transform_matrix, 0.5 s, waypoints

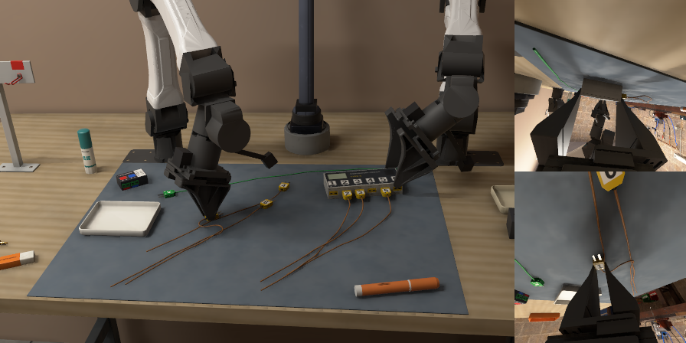R 317 -156 14, 25 -29 -93, 76 66 0, 15. L 187 179 25, 15 -78 -61, 98 20 -1, 60. Camera 1244 88 585, -88 -14 -46, -13 99 -6
right matrix: -0.606 0.755 0.250 0.317 0.699 0.655 -0.285 -0.156 -0.379 0.002 -0.925 0.014; gripper: 0.015
left matrix: -0.127 0.980 0.152 0.187 0.595 0.198 -0.779 0.179 -0.793 -0.008 -0.609 0.025; gripper: 0.060

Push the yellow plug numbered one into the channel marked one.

right matrix: -0.697 0.663 0.273 0.310 0.609 0.748 -0.264 -0.130 -0.379 -0.018 -0.925 0.042; gripper: 0.005
left matrix: -0.126 0.980 0.155 0.187 0.598 0.200 -0.776 0.179 -0.791 -0.005 -0.612 0.025; gripper: 0.050
